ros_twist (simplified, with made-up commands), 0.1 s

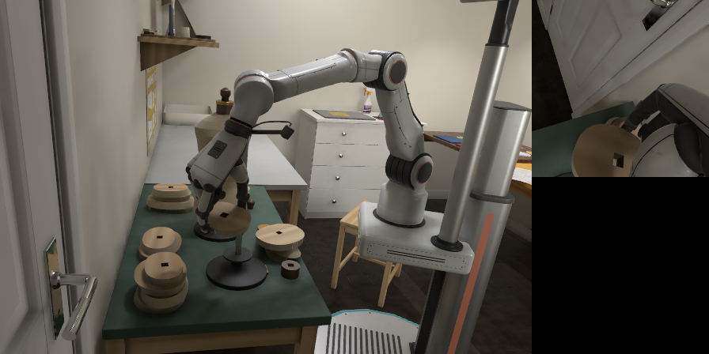R 530 480 222, -4 -26 -96, 51 83 -25, 61, tips 22 10 177, 21 121 178, 9 64 89, -14 61 80, -31 59 73. Base. Camera 289 1287 608, 17 -93 -32, -98 -21 8

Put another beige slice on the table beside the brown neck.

twist: {linear: {x: -0.204, y: 0.007, z: -0.107}, angular: {x: 0.13, y: 0.05, z: 0.60}}
gripper: {position: 0.046}
thumb: {thumb_x: 0.000, thumb_y: 0.000, thumb_z: 0.000}
index: {index_x: 0.000, index_y: 0.000, index_z: 0.000}
middle: {middle_x: 0.000, middle_y: 0.000, middle_z: 0.000}
ring: {ring_x: 0.000, ring_y: 0.000, ring_z: 0.000}
little: {little_x: 0.000, little_y: 0.000, little_z: 0.000}
cmd_vel: {linear: {x: 0.000, y: 0.000}, angular: {z: 0.00}}
